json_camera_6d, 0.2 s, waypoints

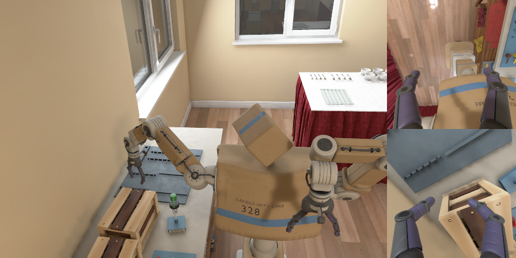R -305 268 1747, 2 89 45, 74 29 -60, 67, tips 0 -42 146, 0 41 146. L 385 327 1046, 6 86 50, -98 -3 17, 126, tips 0 75 146, 0 -74 147. Base. Camera 1271, -6 -86 -50
{"right": {"position": [-0.305, 0.268, 1.747], "rotation": [0.670, -0.349, 0.656, 0.742, 0.288, -0.605], "gripper": 0.067, "thumb": [0.000, -0.042, 0.146], "index": [0.000, 0.041, 0.146]}, "left": {"position": [0.385, 0.327, 1.046], "rotation": [-0.165, 0.507, -0.846, -0.984, -0.032, 0.173], "gripper": 0.126, "thumb": [0.000, 0.075, 0.146], "index": [0.000, -0.074, 0.147]}, "base": [0.000, 0.000, 0.000]}

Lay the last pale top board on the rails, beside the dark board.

{"right": {"position": [-0.280, 0.223, 1.762], "rotation": [0.670, -0.348, 0.656, 0.742, 0.288, -0.605], "gripper": 0.100, "thumb": [0.000, -0.059, 0.146], "index": [0.000, 0.058, 0.146]}, "left": {"position": [0.385, 0.327, 1.046], "rotation": [-0.165, 0.507, -0.846, -0.984, -0.033, 0.173], "gripper": 0.126, "thumb": [0.000, 0.075, 0.146], "index": [0.000, -0.074, 0.147]}, "base": [0.001, 0.000, 0.000]}
